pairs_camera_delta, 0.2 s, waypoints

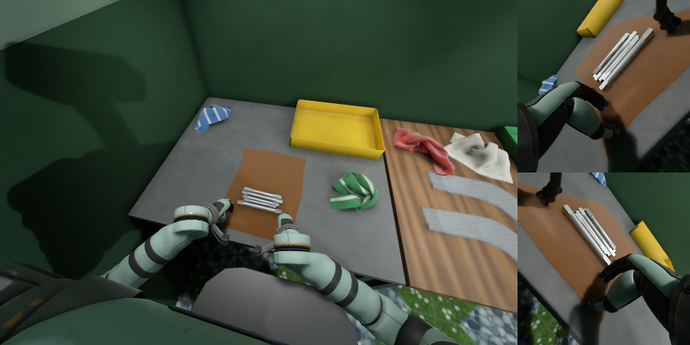R 73 184 591, 3 58 81, 11 -81 57, 39, tips 12 13 104, 18 66 105, 3 65 105. L -106 147 623, 2 58 81, -33 77 -54, 40, tips 13 -13 104, 17 -65 105, 4 -65 105. Base. Head 14 49. Camera 1381, -2 -58 -81

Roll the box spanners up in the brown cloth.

R: position x=+1 y=-1 z=+3 rotation rx=-0.1 ry=+0.0 rz=+0.0 grip=-9 thumb thumb_x=+1 thumb_y=+5 thumb_z=+0 index index_x=+0 index_y=-5 index_z=+0 middle middle_x=+0 middle_y=-5 middle_z=+0 | L: position x=+1 y=-1 z=+3 rotation rx=-0.2 ry=+0.0 rz=+0.0 grip=-9 thumb thumb_x=+0 thumb_y=-5 thumb_z=+0 index index_x=+0 index_y=+5 index_z=+0 middle middle_x=+0 middle_y=+4 middle_z=+0 | base forward=+0 left=+0 turn_left=+0.0 | head pan=-0.1 tilt=+0.0
